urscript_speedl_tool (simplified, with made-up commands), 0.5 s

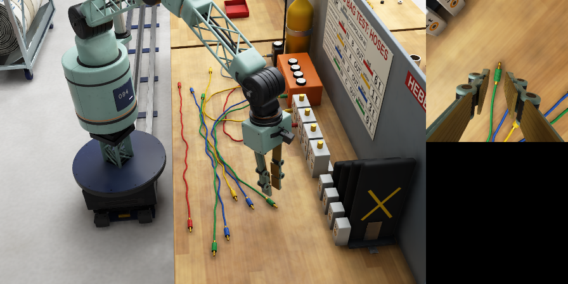R 131 1013 980, 9 99 -9, -77 1 -64, 28. Base. Camera 1895, -3 65 76, 100 4 0

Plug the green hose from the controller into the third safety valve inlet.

speedl(in_tool([0.000, 0.004, 0.009, -0.01, 0.01, 0.05]), a=5)
rq_move(214)
set_base([0.000, 0.000, 0.000])
